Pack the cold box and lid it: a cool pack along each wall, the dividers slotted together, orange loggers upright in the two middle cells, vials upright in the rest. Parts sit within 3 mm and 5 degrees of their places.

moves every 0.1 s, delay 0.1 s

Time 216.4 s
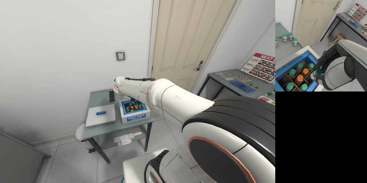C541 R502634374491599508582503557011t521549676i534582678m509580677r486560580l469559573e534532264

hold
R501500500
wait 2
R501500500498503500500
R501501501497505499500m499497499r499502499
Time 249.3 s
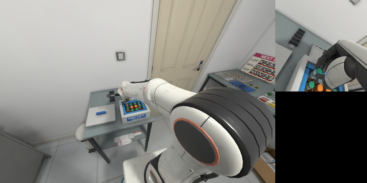C541 R479645386500600506491494599012t521550676i534584678m508583677r485561580l469559572e530532271

R501508499
R501505499t501508498i498494498
hold
hold
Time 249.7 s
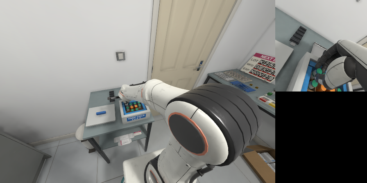C541 R479649386500600506491494599012t521550676i534584678m508583677r485561580l469559572e530532272

hold
Rt500504499i500497499m500498499
Rt500501500i501500500m500501500
Rt500499500i500501500
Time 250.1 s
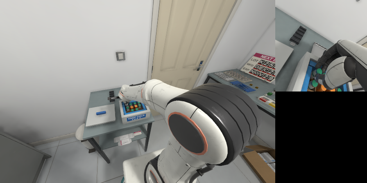C541 R479649386500600506491494599013t521550677i534584678m508583677r485561580l469559572e530532272

Rt500498500i500502500m500502500
Ri499502500m500502500
hold
Rt500499500r500500501l500500501
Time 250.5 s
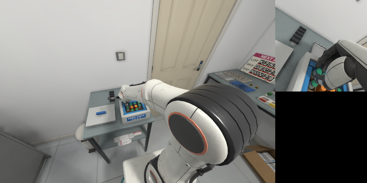C541 R479649386500600506491494599017t521547677i533587678m508585677r485561580l469559572e530532272

Rm500501500r500500504l500499502
Rt501499500r500499506l501497507
Rt501499500r500497510l501498505
R501499500t501497500i500502500m500503500l501498507
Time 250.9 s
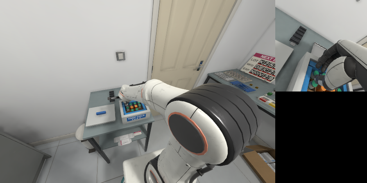C541 R479649386500600506491494599019t521547677i533587678m509586677r486561583l468558575e530532272

R501497500r500500504l501499506
R505495500t500498500r500500503l501499505
R512494500
R514496501
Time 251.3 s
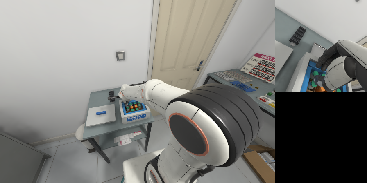C541 R481647386500600506491494599024t521544677i533589678m509589678r486559591l469556584e531532270

R508498501r500499502l501500501
hold
hold
R502490502
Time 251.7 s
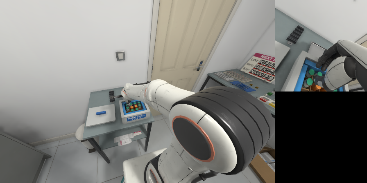C541 R483647386500600506491494599024t521544677i533589678m509589678r486557594l470556585e531532270

R504482508
R509486522500502500500
R515497535500505500500
R518501544499506500500
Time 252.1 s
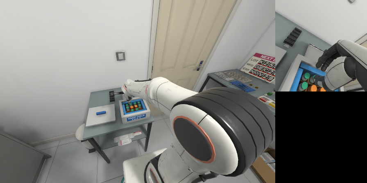C541 R486642393500600506493494600024t521544677i533589678m509589678r486557594l470556585e529532274

R519501546500505500500
R520501546500505500500
R520501546501506500500
R520500547501506500500
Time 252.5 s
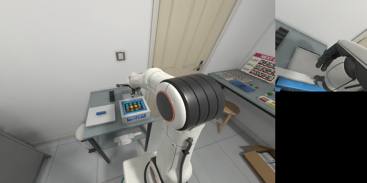C541 R494643413500600504501496600024t521544677i533589678m509589678r486557594l470556585e525535290

R520500546501506500500
R520500546501506500500
R520502545501506500500
R518506541501506500500
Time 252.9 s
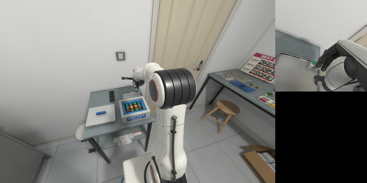C541 R501643430500600503509497600024t521544677i533589678m509589678r486557594l470556585e524539302

R515512534501506500500
R509516521
R504517509502503499500
R502511501
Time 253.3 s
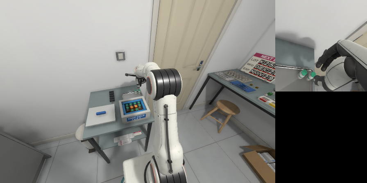C541 R508649445500600502516498599024t521544677i533589678m509589678r486557594l470556585e523547315

hold
hold
hold
R500501500
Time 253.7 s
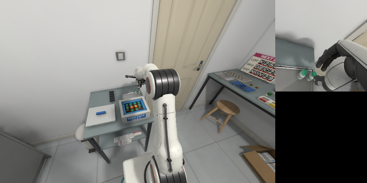C541 R508651445501600504518496598024t521544677i533589678m509589678r486557594l470556585e523547316

R501504500
R501514499
R501523499t500503500i500498500m500498500
R500520499t500505500i500496500m500496500
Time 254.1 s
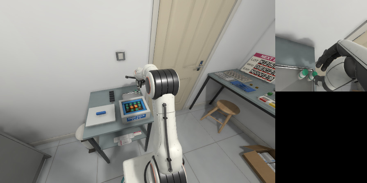C541 R508654445501600504518496598024t521544677i533589678m509589678r486557594l470556585e523548317

R500509499t500505500i500495500
R500501499t500505500i500495500m500496500
Rt500499500i501500500m500496500
Rt500499500i500501500m500496501
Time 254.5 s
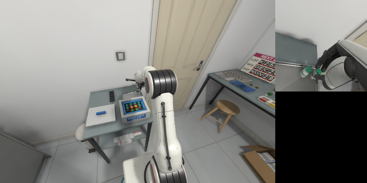C541 R508660445501600504517496598015t521548677i533585678m509585678r486557594l470556585e523549319

Rm500496500
Rm500495500
Rt500502500i500499500m500499500
R501497499t500506498i500497499m500499499r500500498l500500499
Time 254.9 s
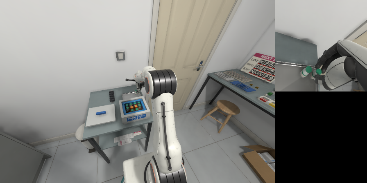C541 R508660445501600504518496598016t521547677i533586678m509581678r486557594l470556585e523549319

R501488499t500507498r500500496l500500496
R501476498500502501500m500498498r500500496l501500496
R500464495500505500500t501505499i499497499m500497499r500500496l501501496
R500459489500508500500t501506499i499496499m500497499r500500496l501501496
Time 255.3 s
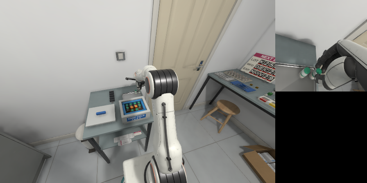C541 R508653445500600504520496598013t521549676i534585678m509581677r486557590l470556581e523546315

R500463477500511500500t501507498m500497499r500501496
R502473465499513500500t501508498i499495499r500501496l501501497
R502480456499513499500t501509497m500496498r500501496l500501497
R502483452499512499500i499494498r500501496l500501497
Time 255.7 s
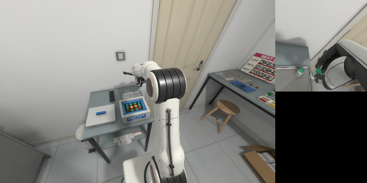C541 R509639434500600504536496593012t521550676i533585678m509580678r486558585l470557577e523539301

R502484450499512499500r500501496l500501497
R502484449499512499500l500501497
R502485449498512500500m500497499r499502498l500501498
R502485450498512500500
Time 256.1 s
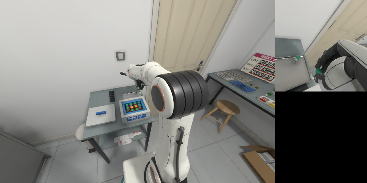C541 R509632413502600505553495585011t521550676i534585678m509580677r486559581l469559573e526534284

R502485450498512500500
R502485450498512499500r500502499
R503487452498513499500
R502491456497514500500
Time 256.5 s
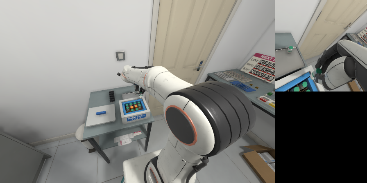C541 R509626392502600505567495574011t521550676i534585678m509580677r486561580l469559573e531532269

R502504464497513500500
R501517473498510500500
R501524484498508500500
R501522493498506499500
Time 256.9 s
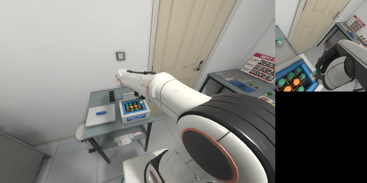C541 R510629378502600504579496561011t521550676i534585678m509580677r486561580l469559572e533532266

R501513498
R500504499499501500500
hold
hold
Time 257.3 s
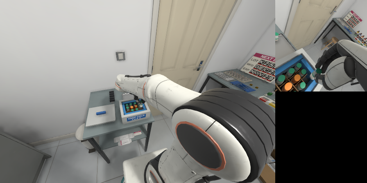C541 R510633376503600502582496558011t521550676i534585678m509580677r486561580l469559572e532532268

R501500499502500500500
R501501498505500501500
R501501496506500501500
R501503496506500500500
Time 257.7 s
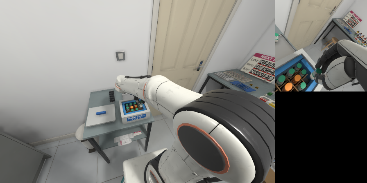C541 R510634376503600507582494557011t521550676i534585678m509580677r486561580l469559572e533532266

R501512498
R501521499
R501526500500500500500
R501525500
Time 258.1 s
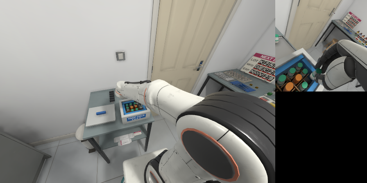C541 R510640376503599511582491557011t521550676i534585678m509580677r486561580l469559572e532532268

R501520499
R501512499
R501507499
R501505500
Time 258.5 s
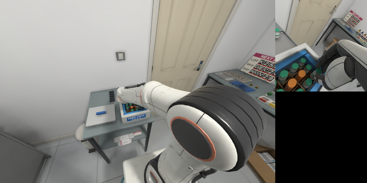C541 R510648376503599511582491557011t521550676i534585678m509580677r486562580l469559572e530532271

R500502500
hold
hold
hold
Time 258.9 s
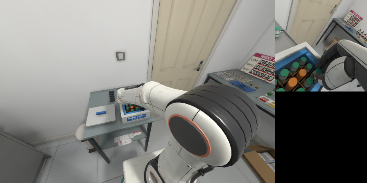C541 R510649376503599511582491557011t521550676i534585678m509580677r486561580l469559572e529532272

Rt501506499i499496499m500498499
Rt500502500i500499500m500499500
Rt500499500i500501500m500501500
Ri500501500m500502500
Rt500498500i500502500m500502500
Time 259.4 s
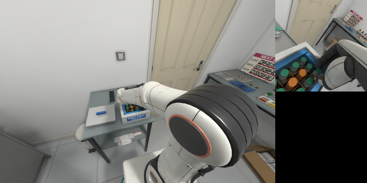C541 R510649376503599511582491557013t521549677i534586678m509580678r486562580l469559572e529532272

Ri500502500m500502500
Rt500499500
Rm500502500r500499501l500499501
Ri500499500m500504500r500497504l500500504
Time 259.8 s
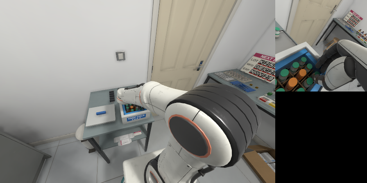C541 R510649376503599511582491557017t521547676i534588678m509583678r486561580l469559572e529532272

Rt500499500r500495506l500498505
Rt500497500i500501500m500505500r500498509l501497508
R501498500r500499506l501498506
R502496499r500501505l501499505
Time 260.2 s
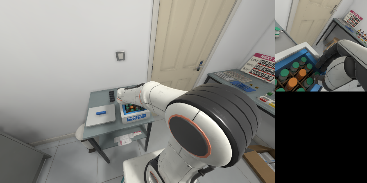C541 R510649376503599511582491557021t521546676i534588678m509588678r486557588l469556580e530532271

R505495493r500500503
R508495488r500500503l501500502
R507497491l501500502
Rr500500502
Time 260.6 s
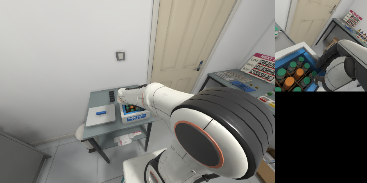C541 R512647373503599511582491557024t521544676i534589678m509589678r486557592l470556583e532532267

hold
hold
hold
hold
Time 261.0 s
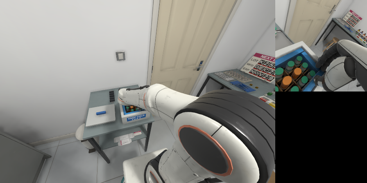C541 R512647372503599511582491557024t521544676i534589678m509589678r486557593l470556585e532532267

R501495500499497499500t500504500i500495500m500495500
R501490500498493499500
R501487500497489498500t500504500i500494500
R501487500496485497500t500504500i500494500m500495500
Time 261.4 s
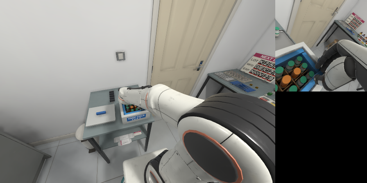C541 R513644372504600509576491565015t521548676i534584678m509585678r486557594l470556585e534532264

R501487500496483497500i500494500
R501487500496483497500t500503500i500494500m500495500
R501488500496484497500t500504500i500494499m500495500
R500490500496483497500t500504500i500495499m500495500
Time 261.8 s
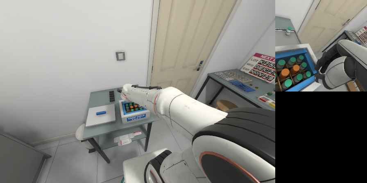C541 R513639372507600503556493582005t521552676i534577678m509579678r486557594l470556585e537533257

R501493500495483497500t500504500i500496500m500495500
R501496500495484497500t500504500m500496500
R500499501496484497500t500504500
R500502501496483497500t500504500
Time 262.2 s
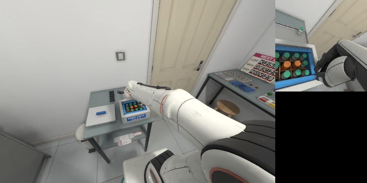C541 R513637372513599498533498594000t522557676i534573678m509574678r486557594l470556585e538534253

R500505500496483498500t500502499i499499499m500499499
R500508500496483498500t500505498i499497498m500497498r500500498l500500498
R500511500495483497500t501510497i498495498m499495498r500500496l500500496
R500513500495484497500t500503500i500498500m500498500r500500496l501501496
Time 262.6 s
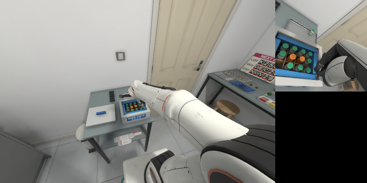C541 R513640372518598495507504600000t521559676i533572677m509573677r486557592l470556583e537534254

R500512500496485498500t500502500i500499500m500499500r500500496l501501496
R500511499497487498500t500501499r500500496l501501497
R500508500498490499500t500502499r499501497l500501497
R500506500499493499500l500500499
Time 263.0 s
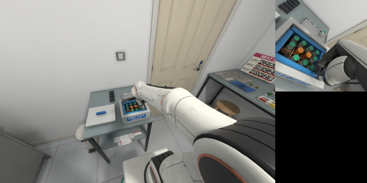C541 R513645372523597493488510599000t521558676i534572678m509573678r486558587l470557578e535533256

R500506500499497500500
R500508499
R501508500500500500500
R501506500
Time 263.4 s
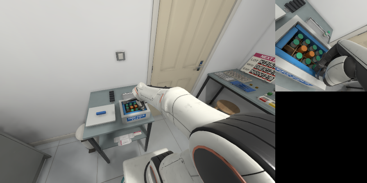C541 R513648372524597493485511598000t521558676i534572678m509573678r486558586l470557578e535533258

R500503501
R500501501
R501501502
R501501502
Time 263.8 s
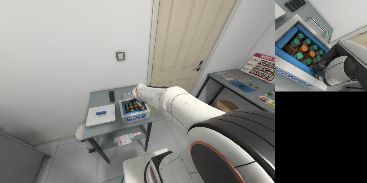C541 R513649373524597493485511598000t521558676i533571677m509573678r486558586l470557578e534533259

hold
hold
R501499500
R501496500
R502493500
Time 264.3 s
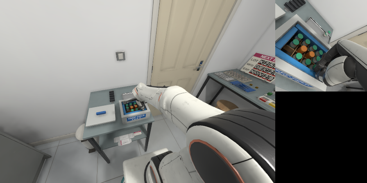C541 R513648373524597493485511598000t521558676i534572678m509573678r486558586l470557578e534533259

R504491501
R505491501
R505493501
hold
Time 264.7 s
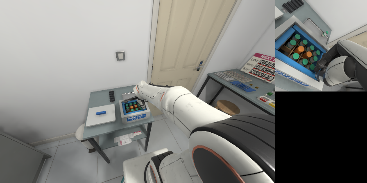C541 R515645374524597493485510598000t521558676i534572678m509573678r486558586l470557578e535533257

hold
hold
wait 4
R499491504t500501500i500501500m500501500
R498483511500499501500t500495500i501507500m500507500r500500503l500500502
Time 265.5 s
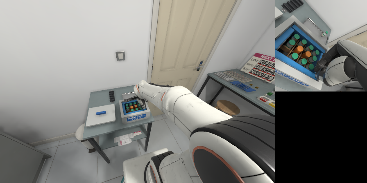C541 R515645374524597493485511598000t521558676i534572678m509573678r486558586l470557578e535533257

R494487527501496503500t500488500i502514500m500514500r500499506l500499506
R491497543501494505500t500486500i500515500m500515500r500499507
R489503552501493506500r500499504l501499504
R488503554502493506500r500500502
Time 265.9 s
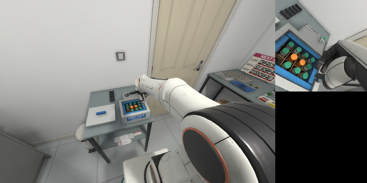C541 R512641388520598495478509597019t521546676i535586678m509587677r486557593l469556584e531532271

R488502553502493506500
R489501554503493506500
R489502554503493506500
R489502553503493506500
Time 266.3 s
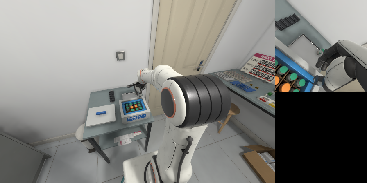C541 R506642411512599498467506594024t521544676i534589678m509589678r486557594l470555584e528536292

R488502553503493506500
R489502552503493506500
R490506548503493507500
R492511540503494507500
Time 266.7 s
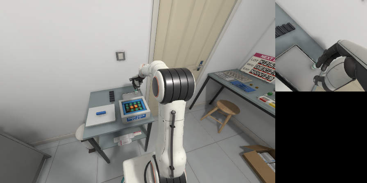C541 R501644434505600500456502590024t521543676i534589678m509589678r486557594l470555584e527544312

R495516525503495505500
R497519511503497504500
R500513502
R501504499501500501500
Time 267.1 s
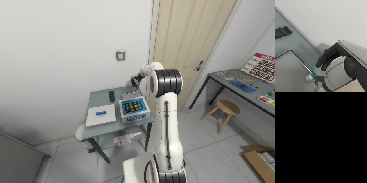C541 R499650444499600502451498587024t521543676i534589678m509589678r486557594l470555584e528549320

hold
hold
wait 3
R500498498
hold
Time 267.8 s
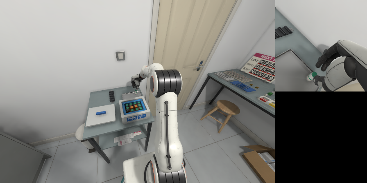C541 R499651444498600503451497587024t521543676i534589678m509589678r486557594l470555584e528550320

hold
hold
R501501500
R501504500
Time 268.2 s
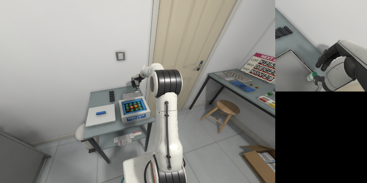C541 R499651444498600503451497587024t521543676i534589678m509589678r486557594l470555584e528549320

R501514500
R501523499t500502500i500498500m500498500
R501520499t500505500i500496500m500496500
R500510499i500496500m500496500
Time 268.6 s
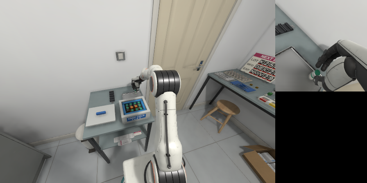C541 R499659444498600502451497587021t521545676i534587678m509588678r486557594l470555584e528552323

Rt500504500i500496500m500496500
Rt500504500i500496500m500496500
Rt500499500i499500500m500496500
Ri500501500m500499500
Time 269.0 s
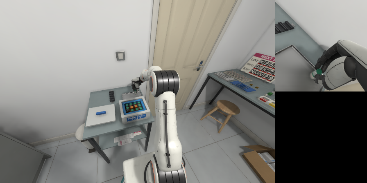C541 R499660444498600503451497587015t521548677i534584678m509583678r486557594l470555584e527552323

Rt501504499i499498499
Rt501509498i500495499m500499499r500501496l500501497
R501497499t501506498i500497499m500499499r500500496l501500496
R501487499500499500500t500505499i500497499m500498499r500500496l501501496
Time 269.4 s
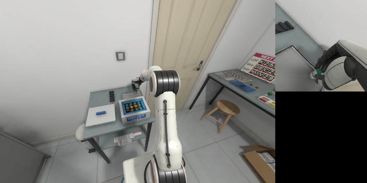C541 R499660444498600503451497587013t522549676i534584678m509583678r486558591l470556582e528552323

R500474498500498500500t500505499i499496499r500500496l501501496
R499462493501494500500t500507499m500497499r500500496
R498457485500490500500t501507498r500501496l500501497
R496463473500487500500t501508498i499495499m500496499r500501496l500501497
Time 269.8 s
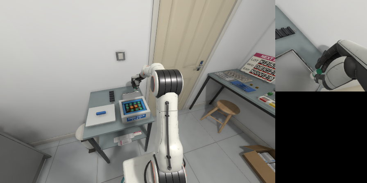C541 R498645441498600503444496582013t521549677i534584678m509583678r486557586l470557578e528547317

R493475462499486500500t501509497r500501496l500501497
R491483453499485501500i499494498m499496498r500501496l500501497
R490484449499486501500l500501497
R490485447499486500500r499501497
